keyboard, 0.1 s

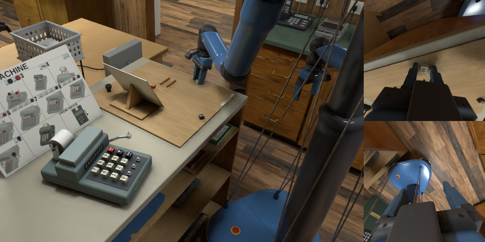R 551 761 1170, 0 100 0, 88 0 47, 94. L 96 771 1290, -13 99 -6, 43 0 -90, 34. Base. Camera 1636, 2 62 79, 100 -3 0

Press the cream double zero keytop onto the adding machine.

L> x34
